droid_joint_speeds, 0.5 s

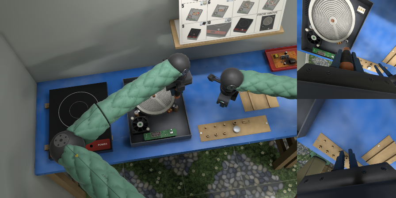R joints 54 40 -68 116 -116 99 20, 656 -121 118, 0 0 -100, 74 -67 0, 14. L joints 75 36 -83 107 78 -91 72, 729 77 199, 0 0 -100, 3 -100 0, 29. Torso joints 768. Base. Camera 105 317 1415, 46 -8 -89, -26 -96 -5

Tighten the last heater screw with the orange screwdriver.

[0.00, 0.00, 0.00, 0.00, 0.00, 0.00, 0.00, 0.87, 0.09, 0.01, -0.12, 0.00, 0.06, 0.08, -1.89, 1.00, -0.001, 0.000, 0.000, 0.000]
